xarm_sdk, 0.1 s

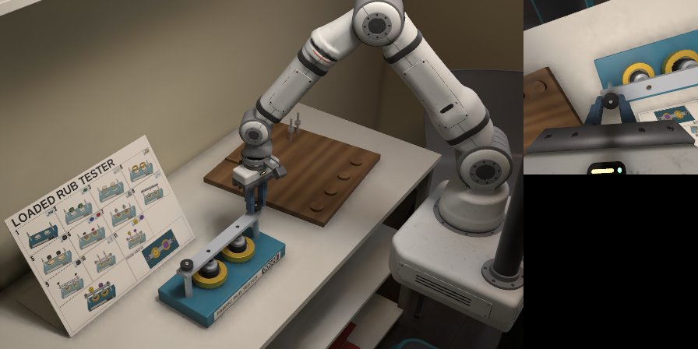R 509 227 147, 0 0 -100, 18 98 0, 27. Base. Camera -286 1307 1203, 47 -66 -58, -81 -59 1
arm.set_servo_cartesian([509.1, 226.9, 147.5, -180.0, 0.2, 169.4])
arm.set_gripper_position(209)
base.move(0.0, 0.0, 0.0)

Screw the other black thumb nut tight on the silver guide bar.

arm.set_servo_cartesian([509.3, 227.1, 147.4, -180.0, 0.3, 142.5])
arm.set_gripper_position(133)
base.move(0.2, 0.0, 0.0)
